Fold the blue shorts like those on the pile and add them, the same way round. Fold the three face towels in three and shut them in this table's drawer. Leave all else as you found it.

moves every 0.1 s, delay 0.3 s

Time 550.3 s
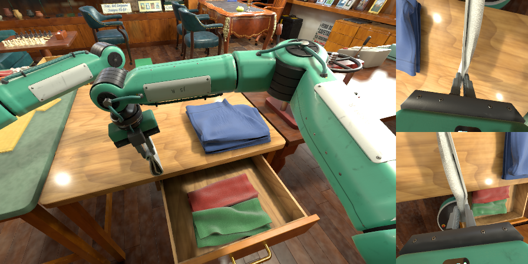C543 R468600335514599508588484544014e553539339 L446602379515598508412517456008e378557304 E492542

R532500497500486499500 L510499483500485500500e496501497
R532499499500486499500 L511498483500485499500e496499497
R532501500500485499500 L512501482500485499500
R531499501500485499500 L513499482500485499500
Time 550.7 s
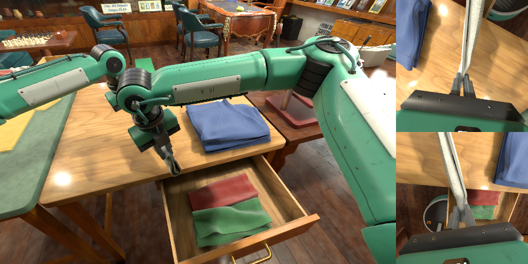C543 R479600334513598511578483560014e566538339 L449602373514598512422518440008e375556302 E492542

R531499502500485499500 L513499482500485499500
R530499503501485499500 L514499482501485499500
R530499503501485499500 L515499482501484500500
R530499504501485499500 L516499482500484500500
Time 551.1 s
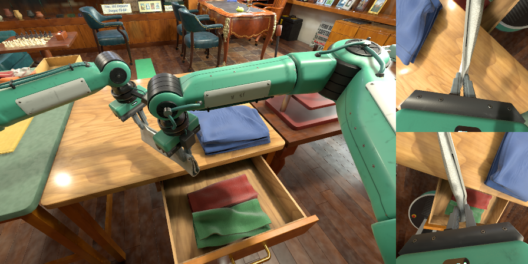C542 R493601335512598514563482576014e581539337 L454603366512598515437519424008e374556301 E492542

R529499505501486500500 L517499482500485499500
R529500506501486500500 L518500482501485499500e507496505
R529500507501485499500 L519500482501485500500
R529500508501485499500 L521501483501485500500
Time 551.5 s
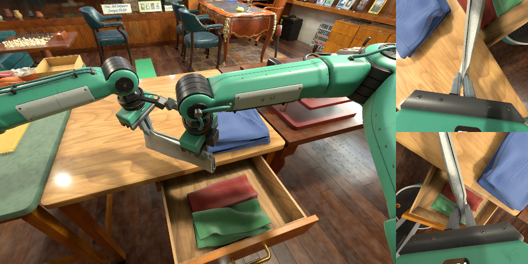C542 R507601338508598518542480589014e595541333 L461603358509598519459521411007e376555302 E492542

R529501508501485499500 L522501483501485499500
R529504508502485500500e532506482 L523503483501485499500
R528504509502486500500e531506481 L524504483501485500500
R528504510502486500506e530509480 L525505484501485500500
